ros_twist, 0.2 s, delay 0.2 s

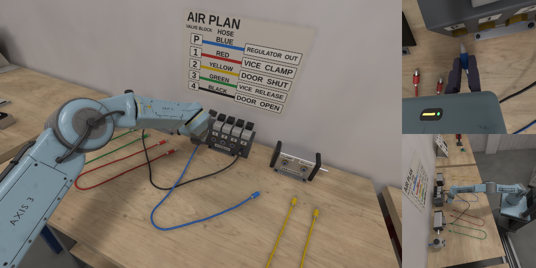R 771 276 59, 46 20 -87, 43 -90 2, 13. Base. Camera 325 -167 571, 56 57 -60, 75 -65 8

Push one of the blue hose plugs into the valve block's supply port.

twist: {linear: {x: 0.035, y: 0.018, z: 0.002}, angular: {x: 0.00, y: 0.00, z: 0.00}}
gripper: {position: 0.000}
cmd_vel: {linear: {x: 0.000, y: 0.000}, angular: {z: 0.00}}
